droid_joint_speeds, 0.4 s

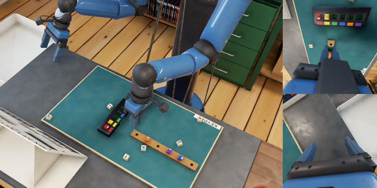R joints 30 -7 120 3 -85 170, 434 -406 95, 43 -18 -89, -34 -94 3, 94. L joints -18 17 93 0 -105 -81, 535 71 89, 10 -3 -99, -98 16 -10, 14. Torso joints 725. Base. Camera 1120 386 1015, -58 -30 -76, -52 85 6

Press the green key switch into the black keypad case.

[0.00, 0.00, -0.01, 0.00, 0.00, 0.00, 0.00, -0.22, -0.07, 0.14, 0.01, 0.18, -1.47, 1.00, 0.000, 0.000, 0.000, 0.000]
